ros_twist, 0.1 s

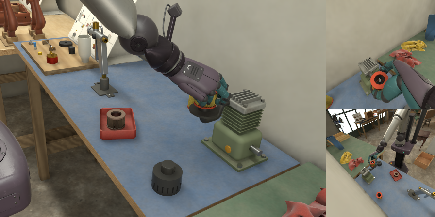R 559 -95 171, 57 27 -78, 43 -90 0, 46, tips 15 14 124, 23 75 126, 6 76 126, -10 43 56, -22 42 51. Camera 11 -554 507, 59 65 -48, 77 -63 8

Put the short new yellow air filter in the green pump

twist: {linear: {x: 0.004, y: 0.005, z: -0.023}, angular: {x: 0.00, y: 0.00, z: 0.00}}
gripper: {position: 0.031}
thumb: {thumb_x: 0.000, thumb_y: 0.000, thumb_z: 0.000}
index: {index_x: 0.000, index_y: 0.000, index_z: 0.000}
middle: {middle_x: 0.000, middle_y: 0.000, middle_z: 0.000}
ring: {ring_x: 0.000, ring_y: 0.000, ring_z: 0.000}
little: {little_x: 0.000, little_y: 0.000, little_z: 0.000}
